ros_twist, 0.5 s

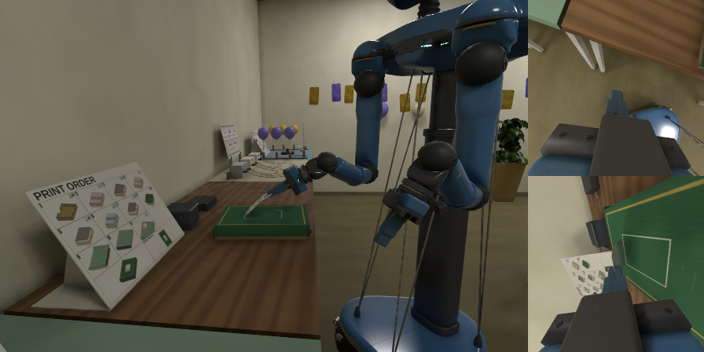R 541 -171 132, 80 -38 -47, -42 20 -88, 0. L 443 267 104, 48 -19 -86, -38 -93 0, 0. Base. Camera 934 773 395, -36 -91 -19, -93 37 -4

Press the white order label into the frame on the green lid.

right_twist: {linear: {x: -0.004, y: 0.002, z: -0.025}, angular: {x: 0.00, y: 0.00, z: 0.00}}
right_gripper: {position: 0.000}
left_twist: {linear: {x: 0.123, y: -0.206, z: 0.000}, angular: {x: -0.03, y: -0.01, z: -0.58}}
left_gripper: {position: 0.000}
cmd_vel: {linear: {x: 0.000, y: 0.000}, angular: {z: 0.000}}
